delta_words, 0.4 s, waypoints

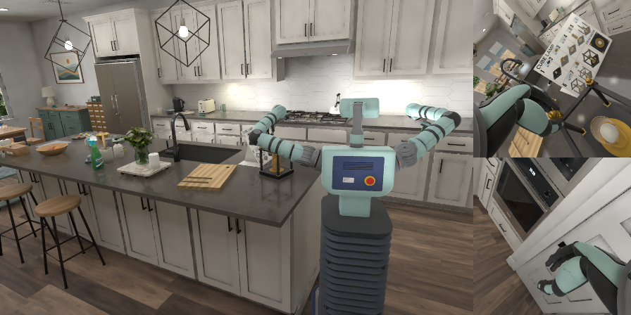R 1125 534 1789, 0 100 0, 96 0 -29, 26, tips 13 19 105, 20 59 106, 6 58 105. L 192 510 1979, -1 100 1, 63 1 -77, 13, tips 13 -27 104, 19 -52 105, 5 -52 105. Base. Camera 786, -2 31 95, 100 6 0

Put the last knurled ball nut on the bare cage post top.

R right 1 open 1t500499500m500500500 L right 136 down 10 away 3 ccw 1 close 13t500492498i499503499m500505498
